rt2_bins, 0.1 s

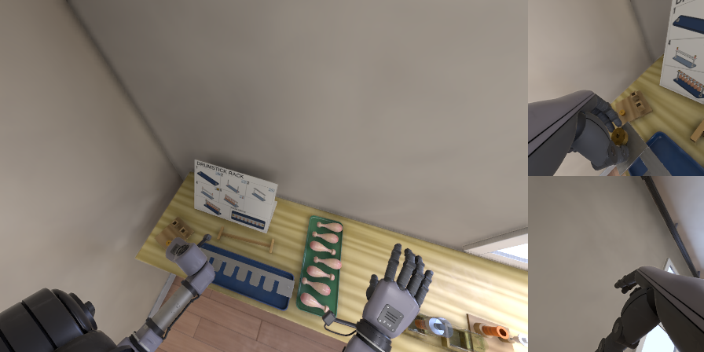R 447 -165 519, 89 -5 -45, 45 1 89, 96, tips 15 -12 123, 26 105 124, 5 106 125, -16 106 122, -40 102 103. L 202 395 195, 1 -1 -100, 8 -100 1, 31, tips 15 -24 124, 23 -70 126, 5 -70 125, -11 -40 66, -27 -37 60. Base. Camera 218 38 1043, 45 30 -84, 55 -83 0

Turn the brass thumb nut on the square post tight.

0 128 128 128 128 128 128 0 128 128 128 128 128 128 128 128 128 128 128 128 128 128 128 128 128 129 129 128 164 171 128 128 128 128 128 128 128 128 128 128 128 128 128 128 128 128 128 128
